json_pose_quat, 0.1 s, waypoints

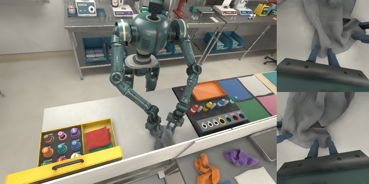R 596 -83 16, 27 14 -95, 47 -88 0, 29. L 599 44 16, 23 -20 -95, -66 -75 0, 31. Base. Camera 931 -417 961, -57 27 -77, 27 95 13
{"right": {"position": [0.596, -0.083, 0.016], "rotation": [0.038, -0.958, -0.240, -0.150], "gripper": 0.029}, "left": {"position": [0.599, 0.044, 0.016], "rotation": [0.053, 0.925, -0.348, 0.145], "gripper": 0.031}, "base": [0.000, 0.000, 0.000]}

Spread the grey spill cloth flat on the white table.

{"right": {"position": [0.596, -0.084, 0.012], "rotation": [0.037, -0.959, -0.240, -0.146], "gripper": 0.022}, "left": {"position": [0.598, 0.044, 0.013], "rotation": [0.052, 0.925, -0.348, 0.143], "gripper": 0.021}}
